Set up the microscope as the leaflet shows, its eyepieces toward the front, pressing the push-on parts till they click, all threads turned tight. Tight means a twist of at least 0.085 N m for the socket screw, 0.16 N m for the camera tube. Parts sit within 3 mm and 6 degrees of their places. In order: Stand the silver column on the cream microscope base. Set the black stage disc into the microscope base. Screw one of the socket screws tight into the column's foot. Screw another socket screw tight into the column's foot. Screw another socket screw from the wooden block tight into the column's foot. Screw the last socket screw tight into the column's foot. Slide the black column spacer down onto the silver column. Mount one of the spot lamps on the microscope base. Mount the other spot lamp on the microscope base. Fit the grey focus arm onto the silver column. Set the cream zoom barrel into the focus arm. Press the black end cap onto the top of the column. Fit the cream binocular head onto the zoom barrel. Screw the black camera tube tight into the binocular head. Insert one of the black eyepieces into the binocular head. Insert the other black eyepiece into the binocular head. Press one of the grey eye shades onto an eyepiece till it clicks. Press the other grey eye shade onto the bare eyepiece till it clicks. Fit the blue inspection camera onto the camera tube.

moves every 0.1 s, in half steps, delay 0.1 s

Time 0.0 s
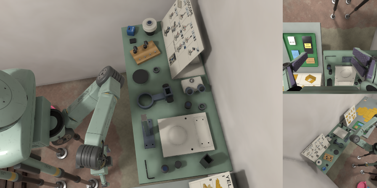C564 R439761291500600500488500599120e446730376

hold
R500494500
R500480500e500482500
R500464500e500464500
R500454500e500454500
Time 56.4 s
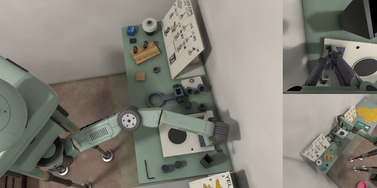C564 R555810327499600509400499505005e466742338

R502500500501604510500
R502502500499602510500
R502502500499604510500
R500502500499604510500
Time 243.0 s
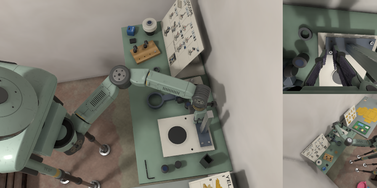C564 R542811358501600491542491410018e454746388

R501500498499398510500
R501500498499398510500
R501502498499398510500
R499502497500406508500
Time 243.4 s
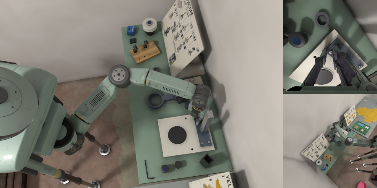C564 R542810358501600491588495453018e454743387

R501502498501440504500e500498500
R499502502499474502500
R499502502
R499502502500500500489
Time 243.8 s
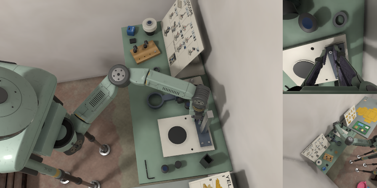C564 R542811358502600491599497487018e454743388

hold
hold
hold
R498502499499502502500
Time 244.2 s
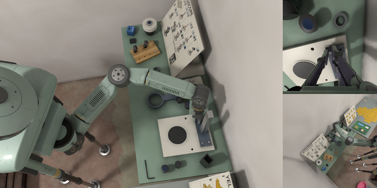C564 R542811358502600491599497487006e454743388

hold
R498502499500508500497
R498502499501544498500
R497502501500584494500
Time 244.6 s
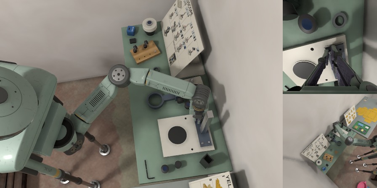C564 R542811358502600491598497482005e454743388

R497502501500608492500
R497502501501612490500
R497502501503612490500
R497502501501606490500
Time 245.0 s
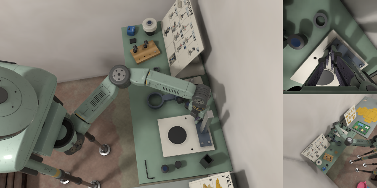C564 R542811358502600491561492421004e454747388

R497502501502568494500
hold
R498502499500508500500
hold
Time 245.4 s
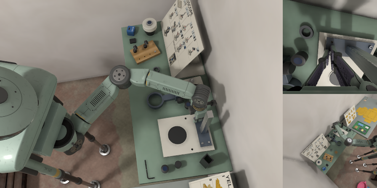C564 R542811358502600491526491404004e454748389

R498502499499508502500
R497502501501532498500
R497502501501560496500
R498502499500574494500
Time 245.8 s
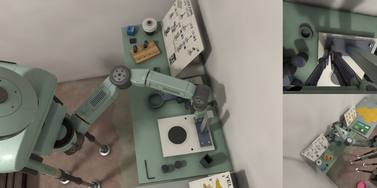C564 R542811358502600491512491401004e454749389

R498500499500574494512
R498500499501548496500
R497502497500522500500
R495502494499506502500
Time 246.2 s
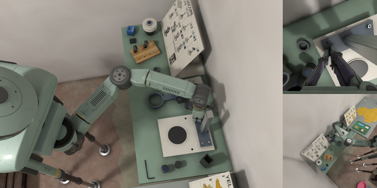C564 R543811359502600491472492404011e454750389

hold
hold
hold
hold
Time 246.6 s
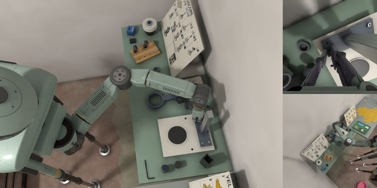C564 R543811359502600491472492404016e454750389

R497500497499512502500
R498498499500520500500
R499498497500524500497
R499496497498524499500
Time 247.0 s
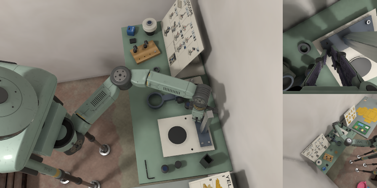C564 R543811359501600492462493408016e455750389

R497494497499524497500
R498494499499524497500
R496492499499524497500
R497494497501524498500
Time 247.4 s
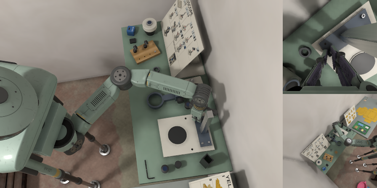C564 R542809359502600491445493416014e455750389

R501498498501524498500
R501498498500524500500
R500496500501524498500
R500496500501522498500
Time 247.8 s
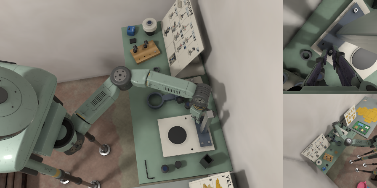C564 R543809358501600491433494426015e455751389

hold
R500500500500504500500
hold
hold
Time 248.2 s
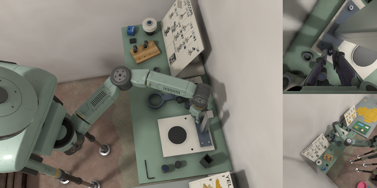C564 R543809359501600491429494430015e455751389

R499488502
R499476504500500500519
R496458513500496500500
R487448527500490500500
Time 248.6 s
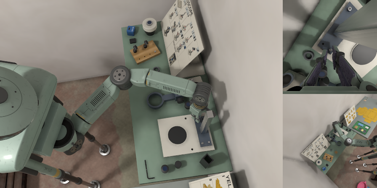C564 R542804360501600491430495429015e454748389

R475450555502480501500
R462458580502472501500
R456470595502468501500
R453480598502468501500
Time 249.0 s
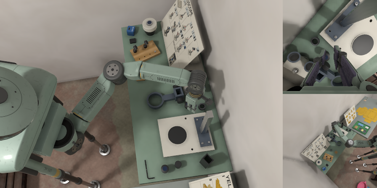C564 R534795377503600493446496416034e445743395

R452488600501468503500
R452492602501468503500
R451494604502468501500
R451496604504468501500
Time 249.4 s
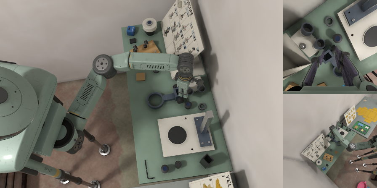C564 R525793395504600494464496407034e433742402

R452498600503468503500
R452500600501468503500
R451502604501468503500
R452504602501468503500
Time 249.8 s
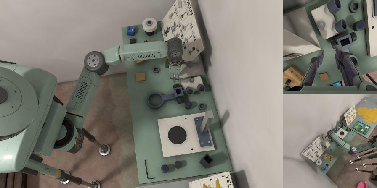C564 R515793416503600496486497401034e424741406

R452506602503468503500
R452508602504468501500
R452508600502468501500
R452512600501468503500
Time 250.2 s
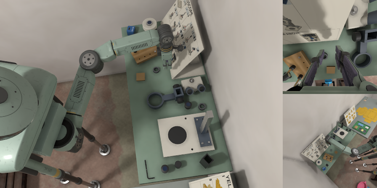C564 R505794438503600498510498400034e419742408

R454516601503468503500
R452522600503468503500
R456528595501470503500
R458538589501470503500
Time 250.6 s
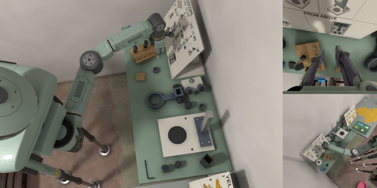C564 R495799458501600499532499405034e420746408

R469542568501474503500
R479538546504480501500
R491522522
R498506506502498501500
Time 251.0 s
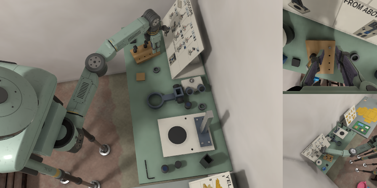C564 R490806469500600500545500411034e423750408

R502500501
hold
hold
hold
